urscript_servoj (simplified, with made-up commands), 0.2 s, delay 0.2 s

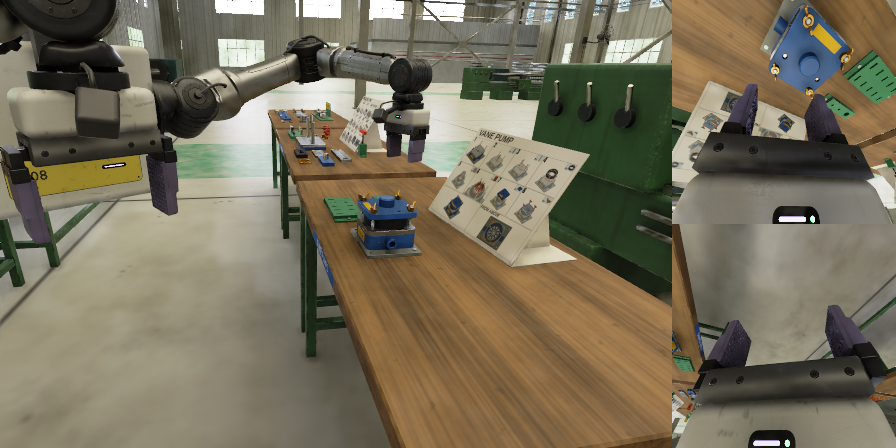R joints 105 26 -88 94 -76 98 -110, 519 -77 1131, 0 0 -100, 0 -100 0, 94. L joints 30 109 -35 103 105 -83 -97, 335 614 1066, 0 0 -100, -99 15 0, 60. Torso joints 305. Camera 911 -175 1256, -66 66 -36, 70 72 2
right: servoj([1.8264, 0.4493, -1.5297, 1.6461, -1.3279, 1.7031, -1.9239])
right: rq_move(0)
left: servoj([0.5315, 1.9039, -0.6087, 1.8010, 1.8353, -1.4528, -1.6909])
left: rq_move(93)
set_torso([0.305])

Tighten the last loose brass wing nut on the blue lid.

left: servoj([0.5956, 1.9977, -0.6357, 1.9312, 1.9011, -1.4499, -1.6333])
